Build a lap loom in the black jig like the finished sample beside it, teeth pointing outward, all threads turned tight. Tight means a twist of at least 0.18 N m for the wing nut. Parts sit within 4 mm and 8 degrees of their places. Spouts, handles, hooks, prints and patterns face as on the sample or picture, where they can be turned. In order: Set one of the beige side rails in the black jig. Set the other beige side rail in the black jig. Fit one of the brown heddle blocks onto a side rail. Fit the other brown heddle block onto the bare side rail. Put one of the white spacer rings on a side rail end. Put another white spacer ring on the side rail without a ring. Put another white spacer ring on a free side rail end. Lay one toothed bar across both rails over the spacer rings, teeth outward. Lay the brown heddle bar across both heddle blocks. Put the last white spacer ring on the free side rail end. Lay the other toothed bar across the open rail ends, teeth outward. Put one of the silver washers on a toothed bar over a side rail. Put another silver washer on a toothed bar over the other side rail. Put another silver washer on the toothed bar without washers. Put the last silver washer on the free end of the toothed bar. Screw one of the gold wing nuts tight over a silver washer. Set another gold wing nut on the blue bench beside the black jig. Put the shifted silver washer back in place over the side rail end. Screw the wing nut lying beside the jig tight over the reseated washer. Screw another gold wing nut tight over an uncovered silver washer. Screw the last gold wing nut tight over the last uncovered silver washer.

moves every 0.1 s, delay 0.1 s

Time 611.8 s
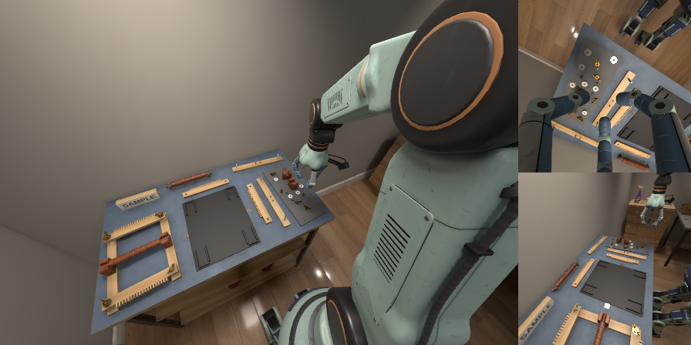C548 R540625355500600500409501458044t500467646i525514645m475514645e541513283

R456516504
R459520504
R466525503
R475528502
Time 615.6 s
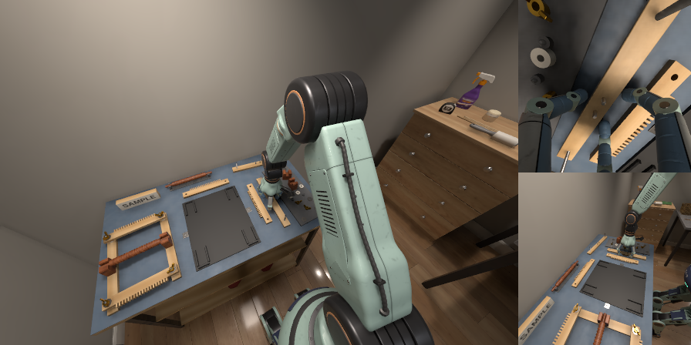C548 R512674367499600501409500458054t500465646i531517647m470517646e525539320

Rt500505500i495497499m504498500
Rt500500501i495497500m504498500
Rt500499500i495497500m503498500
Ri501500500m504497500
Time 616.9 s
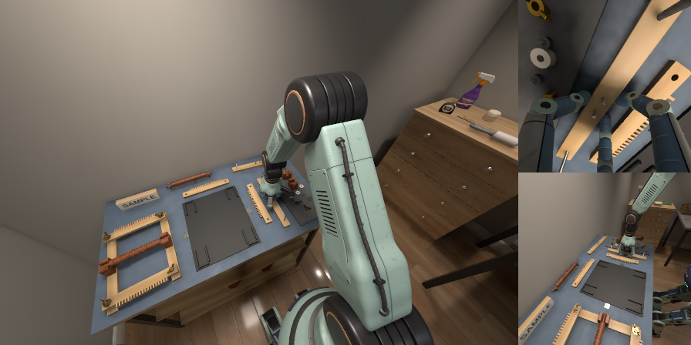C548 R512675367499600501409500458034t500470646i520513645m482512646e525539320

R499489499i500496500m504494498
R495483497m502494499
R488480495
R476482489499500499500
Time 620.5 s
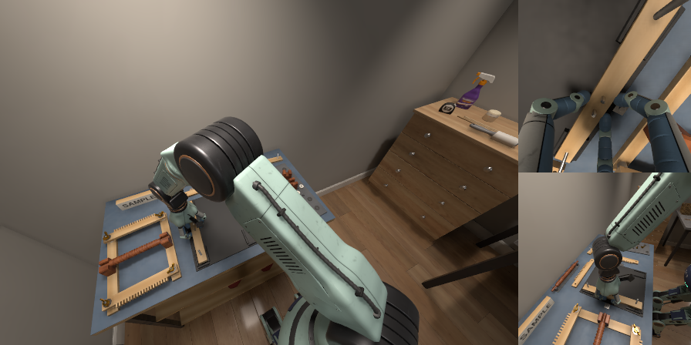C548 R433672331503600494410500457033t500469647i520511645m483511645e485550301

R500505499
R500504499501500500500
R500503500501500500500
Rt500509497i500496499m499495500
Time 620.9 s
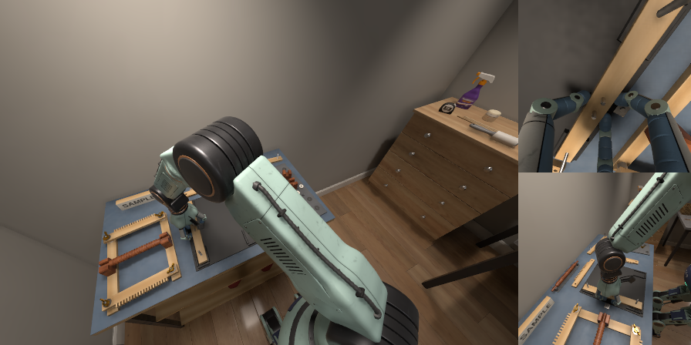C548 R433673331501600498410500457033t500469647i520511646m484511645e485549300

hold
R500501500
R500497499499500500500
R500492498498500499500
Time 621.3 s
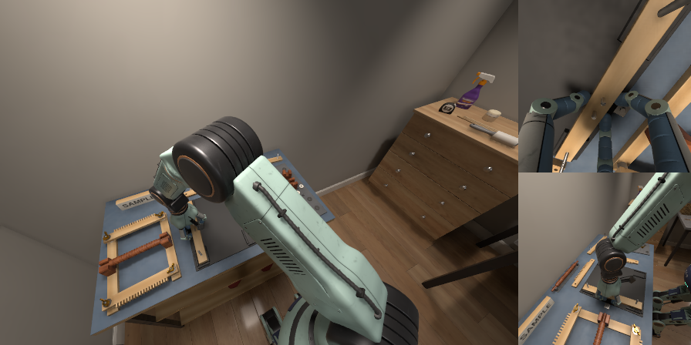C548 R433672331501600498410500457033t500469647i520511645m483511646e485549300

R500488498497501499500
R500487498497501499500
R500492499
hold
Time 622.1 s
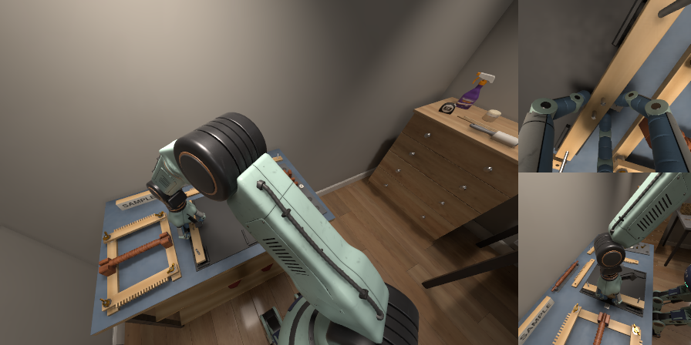C548 R433669330502600495409500458033t500469647i520511645m483511646e486547300

R500506501
R500505500
R500503500
R499502502
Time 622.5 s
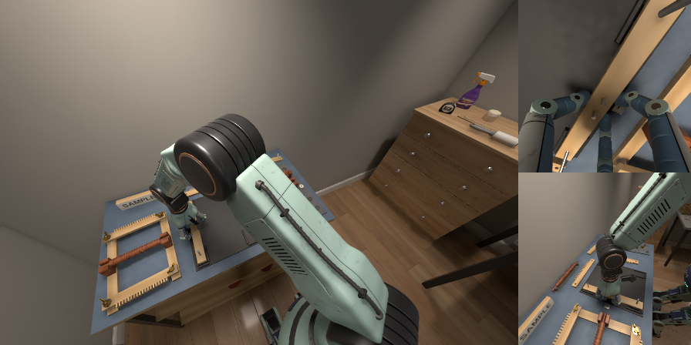C548 R433671330500600497409499458033t500469647i520511645m483511646e486548300

R498501504
R499502503501500501500
R499503501503500501500
R499503501503500501500
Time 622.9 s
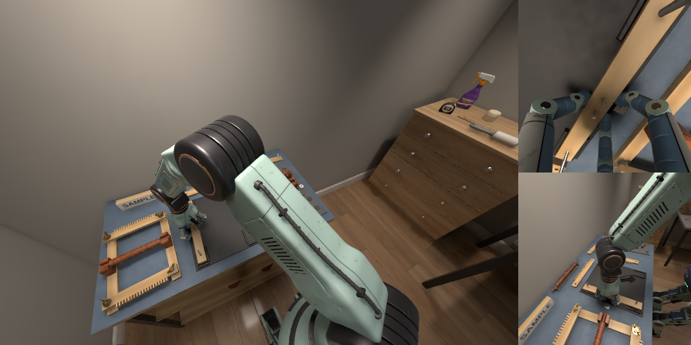C548 R432672331500600497409499458033t500469647i521511645m484511646e485549301

R500504500502499501500
hold
R499502501501500501500
hold
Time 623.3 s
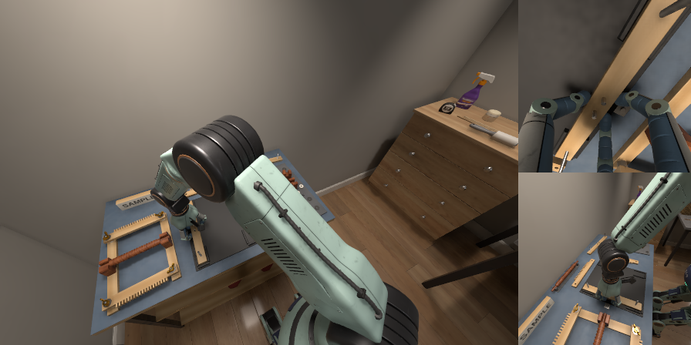C548 R432673331499600500410499457033t500470646i521512645m484511646e485548300

hold
Rt500506498i499497499m500496499
Rt500502500i500499500m500498500
Rt500499500i501501500m499501500
Rt500497500i503502500m497502500
Rt500495500i505502500m495502500
Rt500491500i509505500m485506500
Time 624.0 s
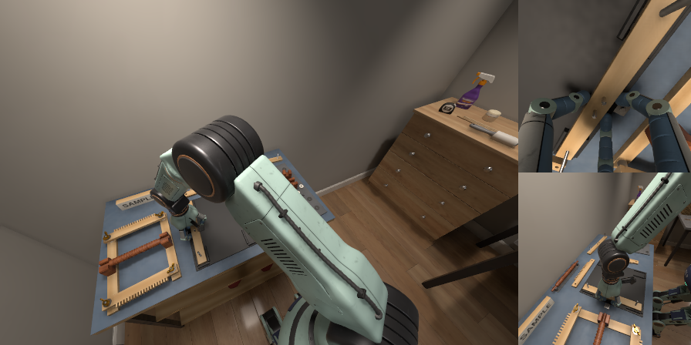C548 R432673331499600501409499458036t500469646i522513646m483512646e485548300

Rt500491501i507504501m487505501
Rt500491501i506503501
R501500500t500493501i504502501m493503501
R501495500t500500501i503502501m496502501
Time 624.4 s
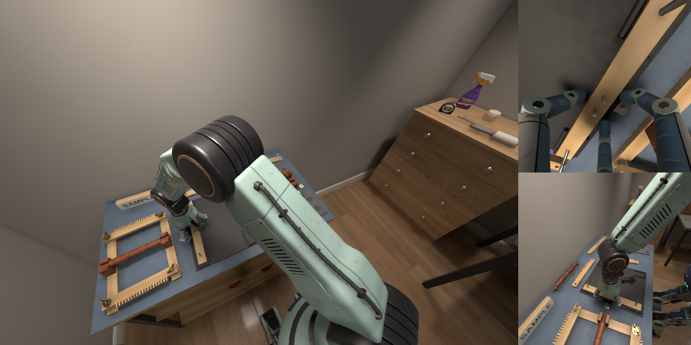C548 R432673331498600501410499457054t500461646i529516646m471517646e485548300

R501487501t500507499i493496498m507496498
R501477501t500520495i479488492m523487492
R503471504500502500500t500504500i501501500m501500500
R508473512500507500500
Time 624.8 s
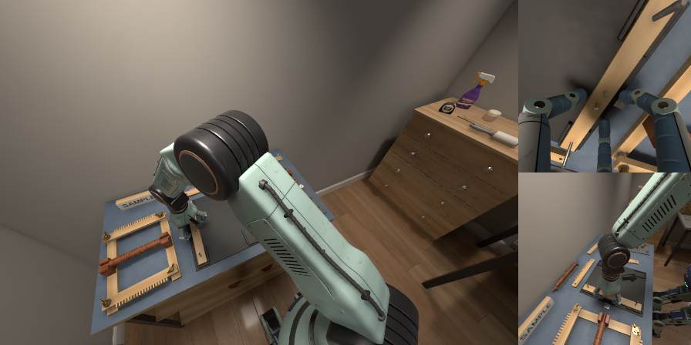C548 R433668331498600501409499457043t500466646i524513644m476514645e487545299

R514477522500511500500i512507504
R521483532499516500500
R526490539499519500500
R527495542500520500500
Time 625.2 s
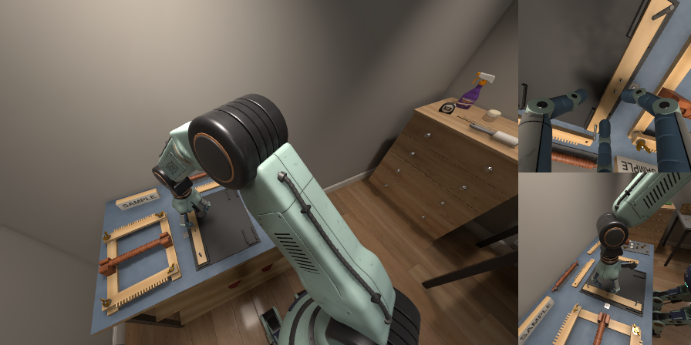C548 R438658340498600500404498472053t500465647i530517646m471517647e494540300

R527498542500521500500m499500500
R528500541500521500500
R528500542501521500500
R528501542501521500500
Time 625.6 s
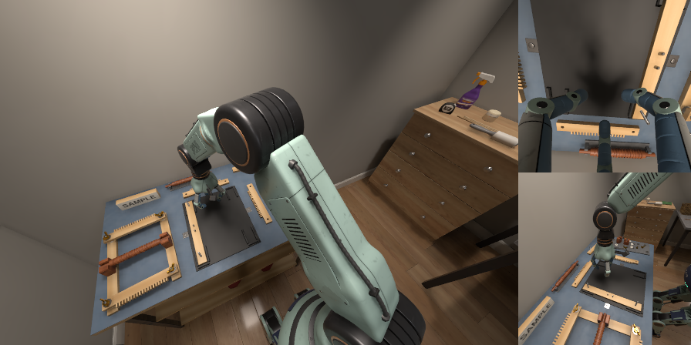C548 R450656358498600500400498503054t500465647i530517647m470517647e500541308

R527501541500521500500
R527500541500521500500
R528500541501521500500
R528500542501521500500
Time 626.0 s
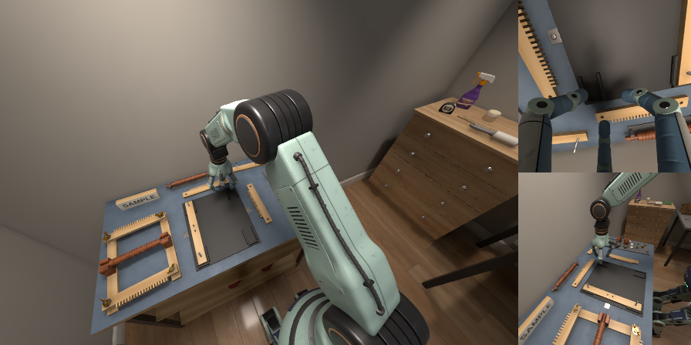C548 R463656376498600501406498534054t500465647i530517647m469517647e505546316

R528501542501521500500
R527501542501521500500
R527500541501521500500
R528500542501521500500
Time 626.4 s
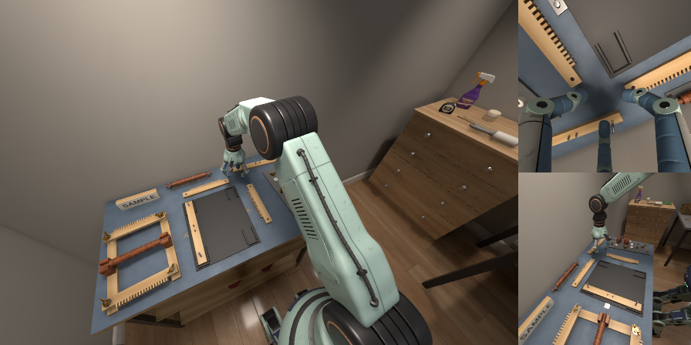C548 R475656394498600502421497562054t500465647i530517647m469517647e511553325

R528500542501521500500
R528501542501521500500
R527501541501520500500
R525503538501519500500
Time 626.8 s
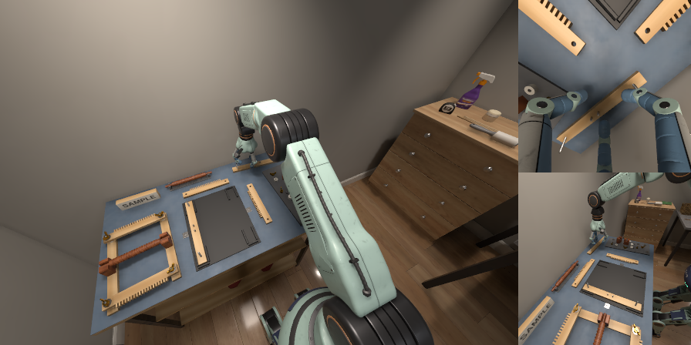C548 R487656412498600503445496583054t500465647i530517647m469517647e516564334

R522505533501517500500
R514508522501511500500
R507510512501505500500
R503507505501502500500
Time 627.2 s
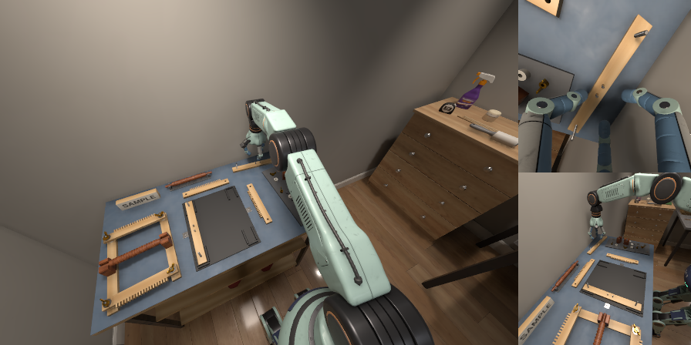C548 R496658426499600504466496594054t500465647i530517647m469517647e520581341

hold
hold
hold
R499505500
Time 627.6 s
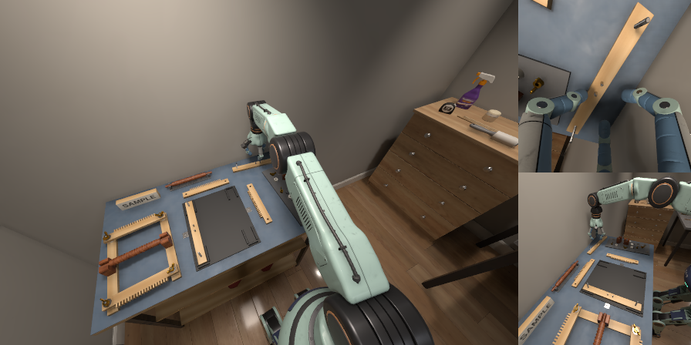C548 R497660427499600505468495595054t500465647i530517647m469517647e521584342

R500511500
R500519499499500500500
R500524499
R500523500
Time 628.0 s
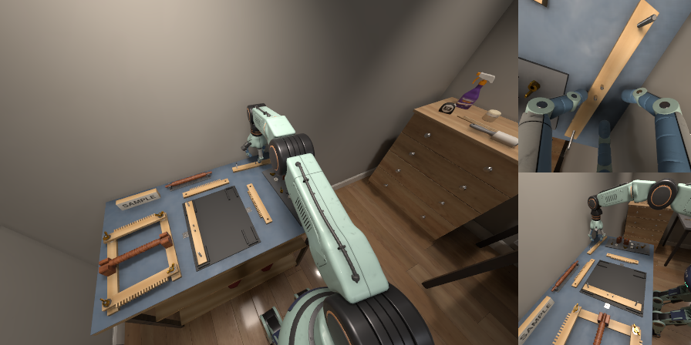C548 R497665427499600504468496595054t500465647i530517647m469517647e521586342

R500519500500499499500
R500513500
R500510500500500500500
R501505500
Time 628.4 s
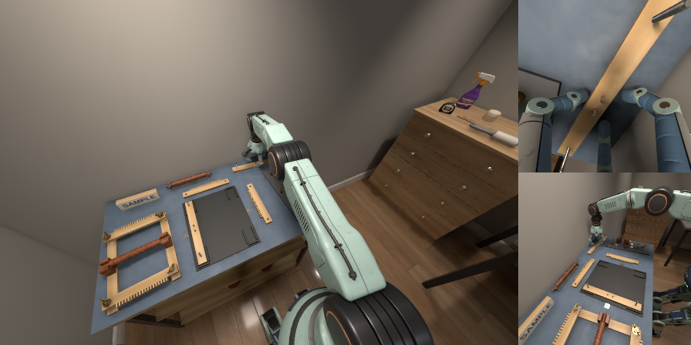C548 R497673427500600504467497594054t500465647i530517647m469517647e520592343

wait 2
Rt500499500
Rt500505500i496498500m504498500
hold
Ri496498500m504498500
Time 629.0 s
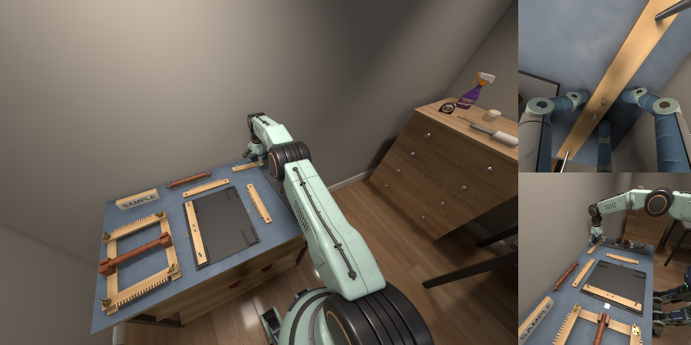C548 R497674427500600503467497594053t500466647i530517647m470517647e520593343

Rt500505500i496498500m504498500
Rt500505500i496498500m504498500
Rt500505500i496497500m504498500
R499502501t500501500i496497500m504497500
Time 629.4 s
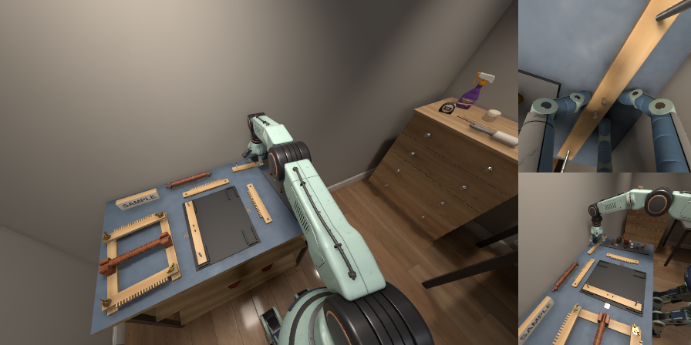C548 R497674427500600503467497594043t500470647i525515647m475515647e520592343

Ri496497500m501499500
Ri495497500m499500500
Ri495497500
Ri495496500
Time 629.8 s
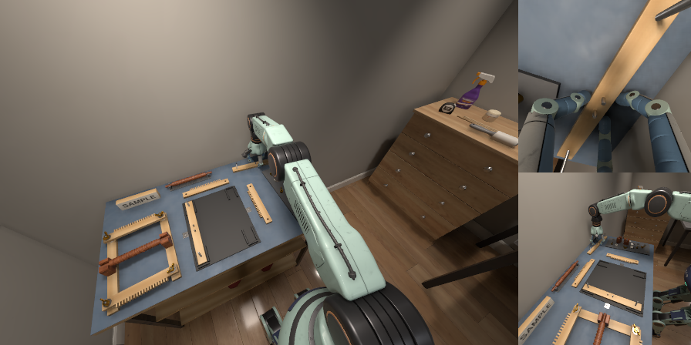C548 R497674427500600503467497594039t500469647i521513647m477514647e520593343

Ri495496499
Ri494495499
Rt500505498i495496497m504497498
Rt500509498i492494496m509495497
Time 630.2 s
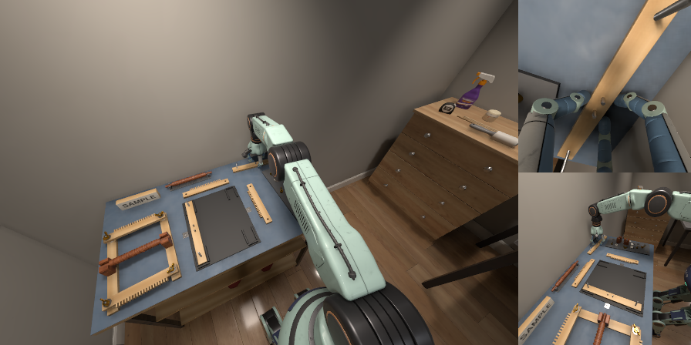C548 R497674427500600503467497594038t500469647i518512648m476514647e520593343

Rt500509497i493493495m509495497
R500501501i495493497m505496498
R500496501m501496499
R500489501i497493498
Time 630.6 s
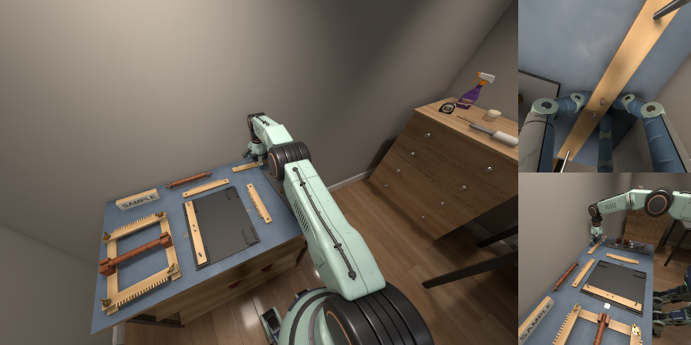C548 R497674427500600503467497594031t500470647i514511646m482512645e520593343

R499478500
R499470499500501500500i498492498
R498469494500503500500
R497472487500507500500i499492498m499496500
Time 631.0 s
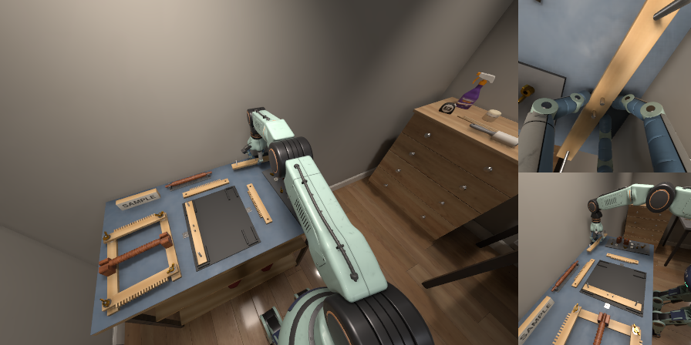C548 R497666427500600504468496595031t500470647i514511646m482512645e520587342

R495477475500514500500
R492484464500521501500
R490490456499525501500
R490495454499526500500
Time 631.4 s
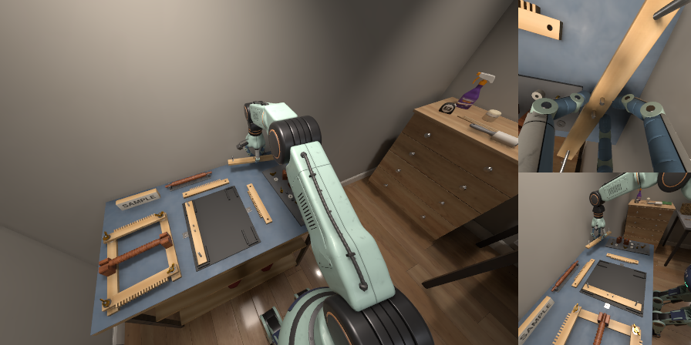C548 R495656417499600504487496599031t500470647i514511646m481512645e520566336

R490499453499526500500
R489500453499526501500t500509497i499492498m499495499
R490500452500527501500
R490499453500527501500
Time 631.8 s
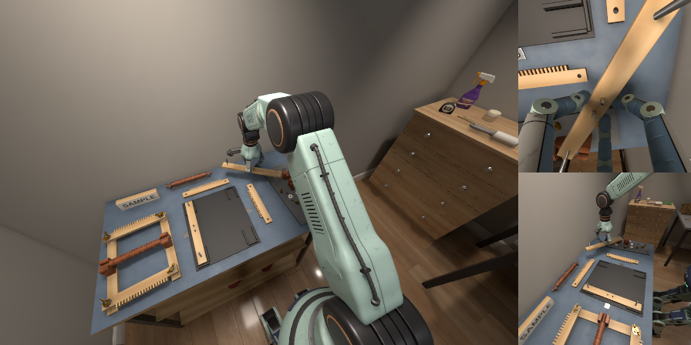C548 R490655397500600504526496596031t500469647i514511646m481511645e518549325

R490499453500526500500
R490499453499527500500
R489500454500527501500
R489501454500527501500
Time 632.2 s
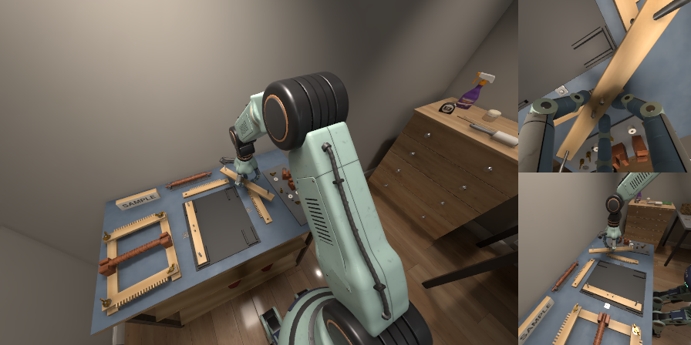C548 R486655377500600505562496579031t500469647i514510646m481511645e516537314

R490506456500525500500
R491511460500523500500
R493518471500517500500
R496522482500511501500
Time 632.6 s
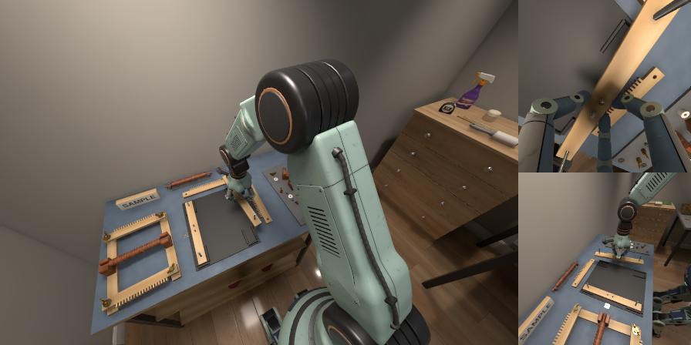C548 R481658358501600505586496550031t500469647i514510646m481511645e514532306

R498522491
R499517498
R500510500i495495496m504498498
R500503500
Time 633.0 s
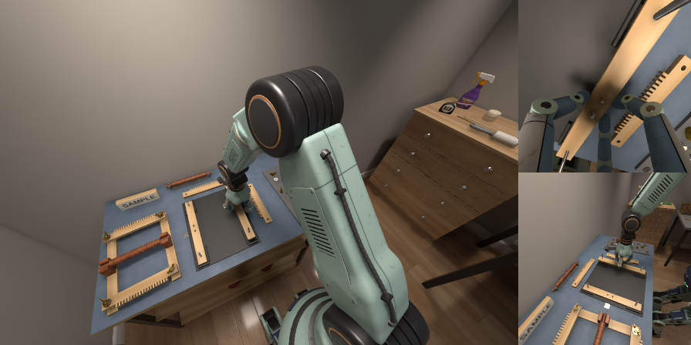C548 R480667353501600505591497542031t500469647i514510646m481511645e510535308

hold
hold
R501502501497500502500
R501505502495500505500
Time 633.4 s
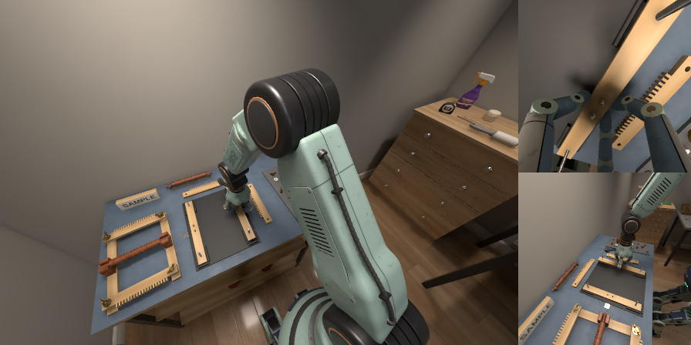C548 R480668353501600505591497542029t500470647i513511644m483512644e510535308

R501506503
R501505502
R500504500i497494499
R500503499
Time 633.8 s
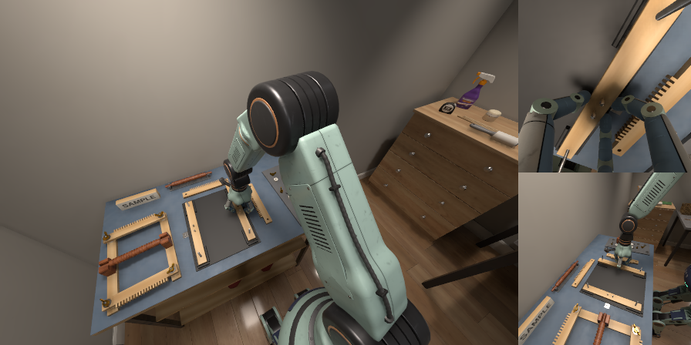C548 R480670353496600501591503542029t500470647i513511644m483512644e511537311

R501502497
R502501496i497493497m501496499
R501502497499500500500
R500503499498500499500
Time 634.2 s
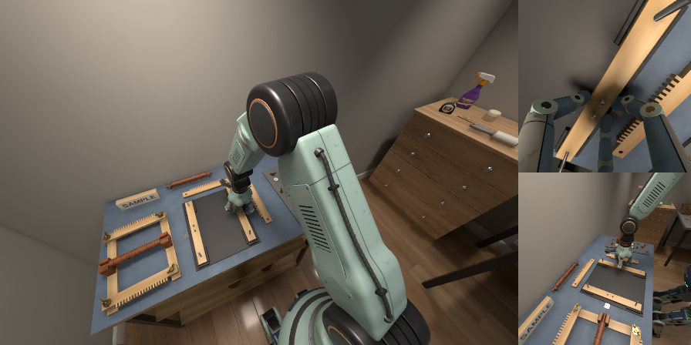C548 R481671352496600501591503542029t500470647i513511645m483512644e511537311

R500504501497500499500
R500504501497500499500
hold
R500501500
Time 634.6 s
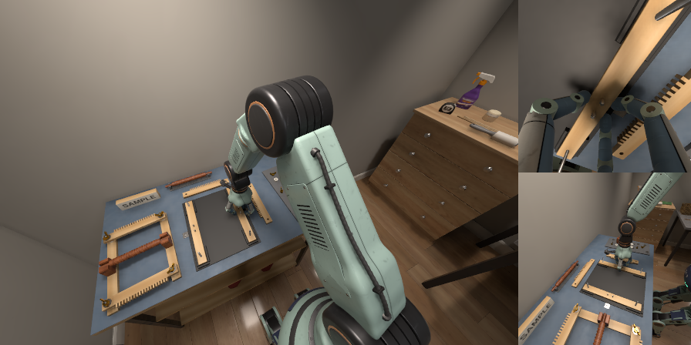C548 R481673352498600497591503542029t500470647i512511645m483511644e510539313

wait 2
Rt500507498i498495499m501497500
Rt500502500i499498500m500499500
Rt500499500i501500500m499501500
Rt500497500i503501500m497502500
Rt500495500i505502500m495502500
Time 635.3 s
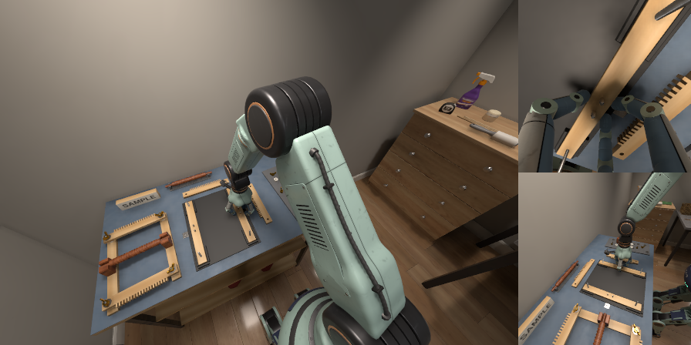C548 R481673352498600497591503542031t500468647i513512645m483512644e510539313

Rt500494499i516507501m491504501
Rt500497499i515506501m491504501
Rt500502500i511504501m493503502
R500499500i507502501
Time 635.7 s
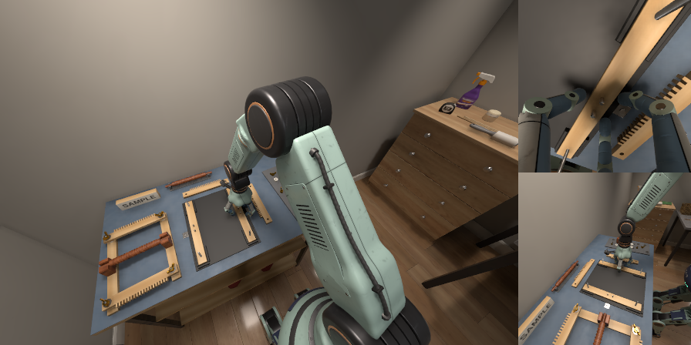C548 R481673352498600497591503542049t500463646i525517646m474516645e510539313

R500494500t500503500i505501501m498501501
R500487500i503500501m499500500
R501479501i500499500m499500500
R504473502500497500500
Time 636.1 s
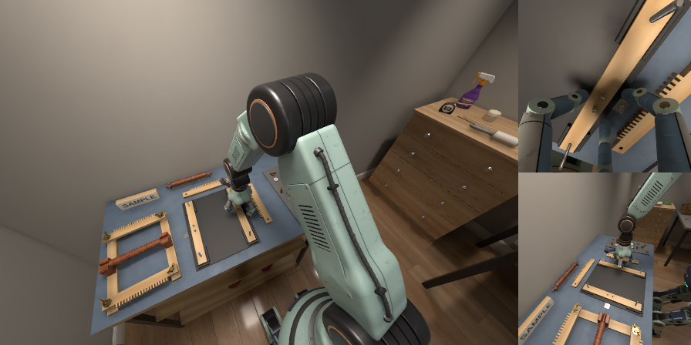C548 R481669352498600497591503542052t500466647i531518647m471517647e511538312

R511474506500491500500
R520477511500485499500i499500500
R530484516500478499500
R538489521500472500500
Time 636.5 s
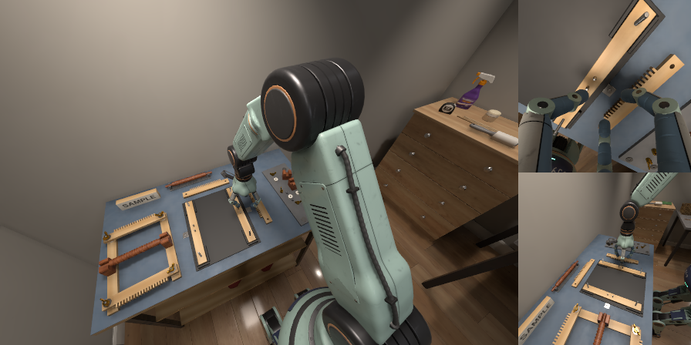C548 R487658356499600497583503556052t500466646i530517646m471517647e516532308

R542495522501469500500
R543498523501467500500
R542500523501467500500
R543500523501467500500
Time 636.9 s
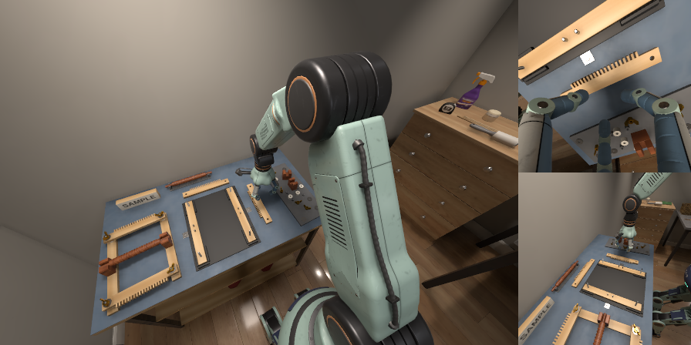C548 R505656365500600498548502588052t500466646i529517647m471517647e524530310

R542500522501468500500
R543500522501468500500
R543501523501467500500
R541501522501468500500
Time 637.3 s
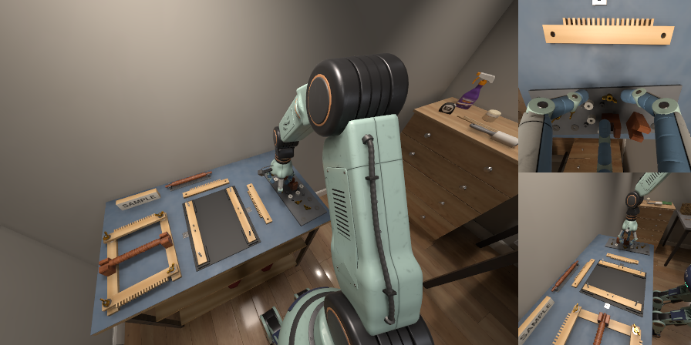C548 R524656375500600499503501600052t500466646i529517647m471517647e532532314

R537502520501471500500
R531504517501476500500
R520508511501484500500
R511511505501492500500
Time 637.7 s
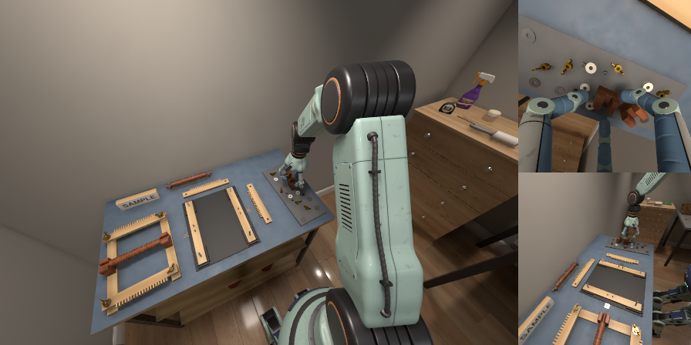C548 R539658383499600500464499593052t500466646i529517647m471517647e539535319

R504507502501497499500
hold
hold
R499505499500500500500
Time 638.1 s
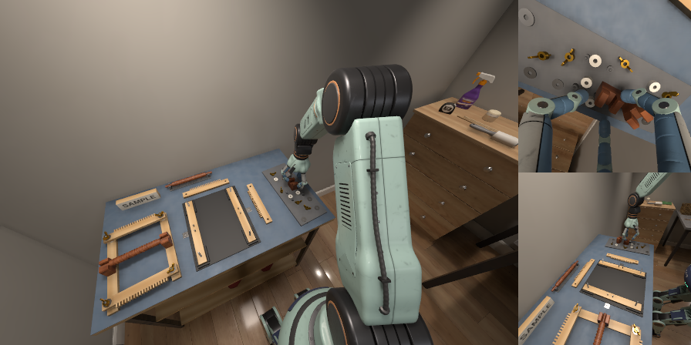C548 R541660384500600501460499591052t500466646i529517647m471517647e540537321

R499510499500499500500t500504499i495497499m505497499
R499514499t500503500i497498500m502499500
R500515500t500503499i496498499m504498499
R500514500t500499500i501500500m499500500
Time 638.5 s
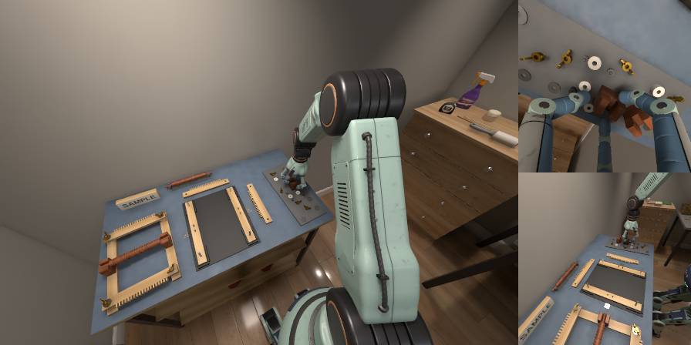C548 R540665384500600501459499591045t500469646i526515646m473515646e540539323

R500510500t500500501i501500500
R500505499m499500501
R500502499
hold
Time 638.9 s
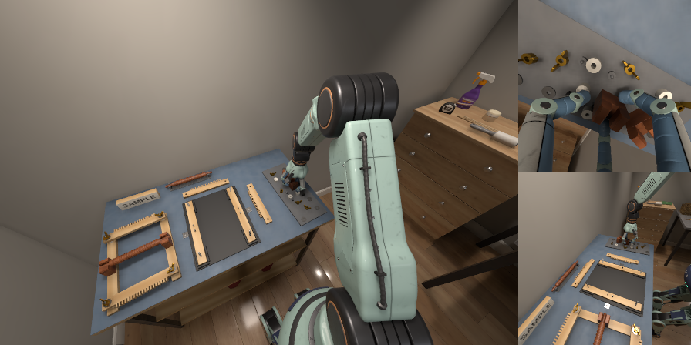C548 R540668384500600501459499591046t500469647i527515646m473515646e540541325

hold
Rt500506500i497498501m505498500
hold
Rt500506500i496498501m505497500
Rt500506500i495498500m505497500
Rt500506500i495497500m505497500
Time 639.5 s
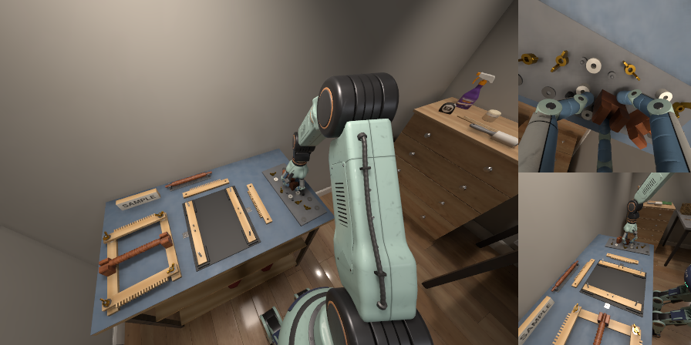C548 R540668384500600501459499591037t500475647i524514647m477513647e540541325

Rt500506500i494497500m505497500
Rt500506500i495497500m505497500
Rt500506499i499500499m501500499
Rt500503498i495497497m505497497
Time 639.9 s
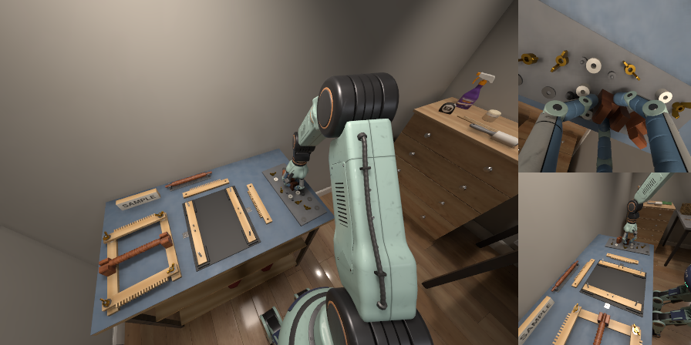C548 R540668384500600501459499591026t500481647i520511648m481511648e540541325

Rt500506497i489494495m511494495
Rt500508495i484491492m516491492
Rt500509496i484492493
R500499500i484493493m516494493
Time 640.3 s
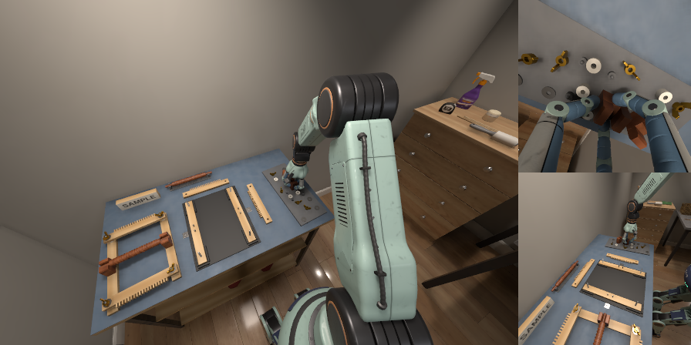C548 R540668384500600501459499591022t500484646i519510646m482509646e540541325

R500494500i484494493
R499487500
R493481497
R485478492
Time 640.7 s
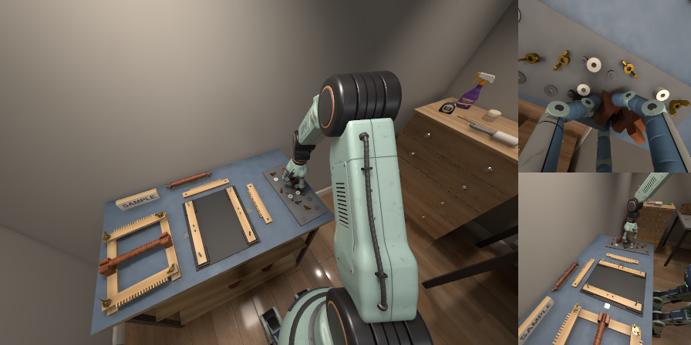C548 R540666383500600501459499591021t500485646i519509646m482509646e540540323

R473481485
R462487480
R456494477i483495493m517495493
R454497476
